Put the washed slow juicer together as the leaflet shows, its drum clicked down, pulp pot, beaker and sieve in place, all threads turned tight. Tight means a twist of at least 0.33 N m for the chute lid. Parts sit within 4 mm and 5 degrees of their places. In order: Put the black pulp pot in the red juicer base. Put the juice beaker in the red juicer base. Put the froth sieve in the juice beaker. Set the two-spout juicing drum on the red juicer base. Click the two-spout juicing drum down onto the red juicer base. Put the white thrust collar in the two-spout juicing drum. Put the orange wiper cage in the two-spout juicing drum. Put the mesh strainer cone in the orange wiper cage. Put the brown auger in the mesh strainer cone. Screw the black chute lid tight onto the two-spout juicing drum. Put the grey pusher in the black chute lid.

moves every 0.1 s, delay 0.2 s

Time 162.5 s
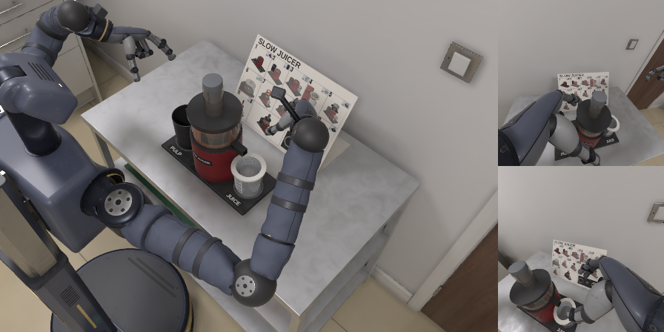C553 R525708437449576540561500579069t515505624i524589625m506589625r490540566l479539560e509720340 L445704481548576456435498424096t515512623i524395624m506393625r490460566l478461559e362714534

done
